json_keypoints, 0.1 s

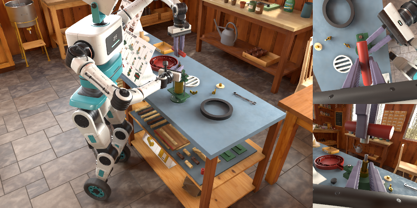R 469 188 238, 16 98 -14, 99 -16 0, 22. L 459 196 327, 1 0 -100, -68 -74 0, 25. Base. Camera 770 -1264 1037, -24 77 -59, 96 29 -1
{"right": {"points": [449.8, 71.0, 254.3, 448.6, 191.6, 237.8, 489.9, 184.8, 237.9]}, "left": {"points": [458.2, 196.1, 446.6, 443.7, 179.4, 326.6, 474.1, 212.3, 326.7]}, "base": [0.0, 0.0, 0.000]}

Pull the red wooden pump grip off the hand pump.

{"right": {"points": [442.8, 18.2, 258.9, 432.9, 140.3, 241.8, 492.0, 130.4, 242.0]}, "left": {"points": [431.0, 196.5, 420.6, 423.6, 190.2, 300.6, 439.6, 202.2, 300.7]}, "base": [-0.1, -0.1, 0.000]}
